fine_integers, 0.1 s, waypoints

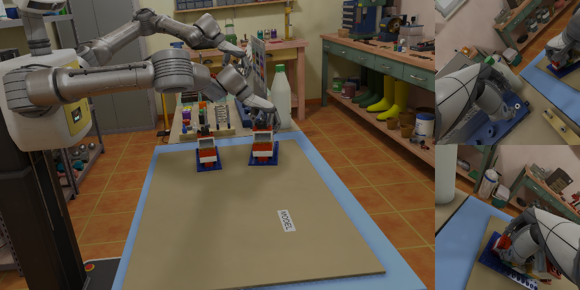R 755 38 68, 0 0 -100, 98 -22 0, 30, tips 15 26 134, 25 72 135, 5 72 135, -11 47 60. L 684 273 228, 0 0 -100, -98 21 0, 44, tips 14 -21 134, 26 -81 135, 7 -81 135, -11 -44 71. Base. Camera 575 -1170 520, 0 93 -37, 99 -4 -9
75534,3753,6824,-24537,-19583,-50,2958,1455,2607,13396,2511,7188,13543,459,7182,13539,-1065,4713,6011,68403,27291,22771,19753,-24411,15,4406,1368,-2061,13380,2560,-8086,13514,680,-8089,13477,-1064,-4380,7124,0,0,0

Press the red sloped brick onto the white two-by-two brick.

75513,3778,6632,-24546,-19539,22,2873,1456,2664,13348,2514,7247,13548,459,7204,13532,-1063,4646,6043,68382,27259,22773,19682,-24490,-33,4388,1373,-2014,13387,2585,-8146,13518,677,-8084,13481,-1067,-4410,7050,45,64,-6
